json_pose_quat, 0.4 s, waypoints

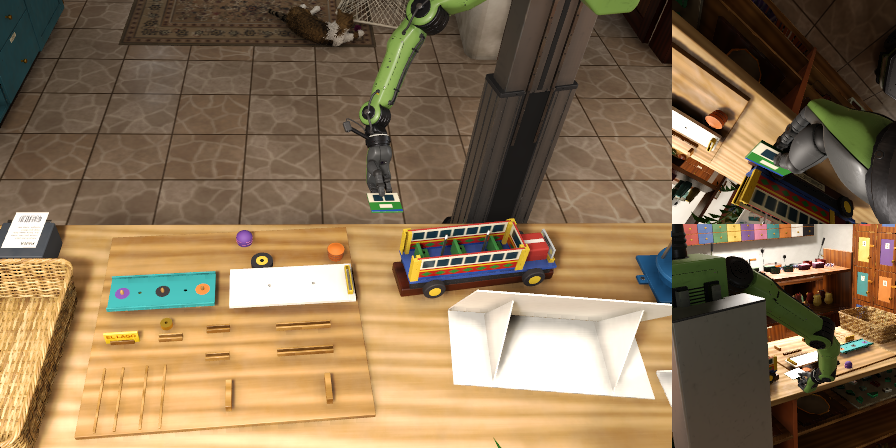R 263 -608 85, 100 -10 0, 0 1 -100, 0, tips 15 36 125, 24 51 126, 7 52 126, -10 43 56. Base. Camera 1349 -1062 1172, -67 21 -72, 25 97 4
{"arm": {"position": [0.263, -0.608, 0.085], "rotation": [0.476, -0.473, 0.526, -0.523], "gripper": 0.000, "thumb": [0.015, 0.036, 0.125], "index": [0.024, 0.051, 0.126], "middle": [0.007, 0.052, 0.126], "ring": [-0.010, 0.043, 0.056]}, "base": [0.000, 0.000, 0.000]}

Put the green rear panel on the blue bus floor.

{"arm": {"position": [0.263, -0.609, 0.085], "rotation": [0.477, -0.475, 0.525, -0.520], "thumb": [0.016, 0.048, 0.120], "index": [0.022, 0.045, 0.124], "middle": [0.006, 0.046, 0.123]}, "base": [0.000, 0.000, 0.036]}
